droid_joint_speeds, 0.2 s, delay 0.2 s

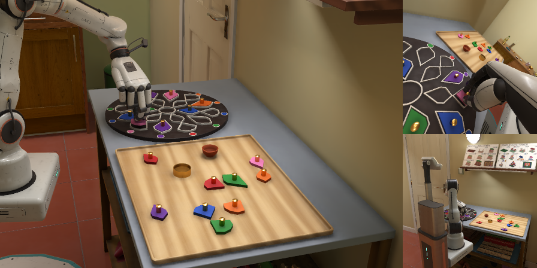R joints -51 10 109 -63 95 97, 443 269 62, 0 0 -100, 48 -88 0, 5, tips 21 53 177, 33 80 178, 9 78 178, -15 61 80, -31 59 73. Torso joints 359. Base. Camera 508 -1400 789, 8 90 -43, 100 -8 2

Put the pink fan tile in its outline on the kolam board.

[-0.01, 0.01, 0.01, 0.01, -0.02, 0.03, 1.00, 0.000, 0.000, 0.000, 0.000, 0.000, 0.000, 0.000, 0.000, 0.000, 0.000, 0.000, 0.000, 0.000, 0.000, 0.000, 0.000, 0.000, 0.000, 0.00]
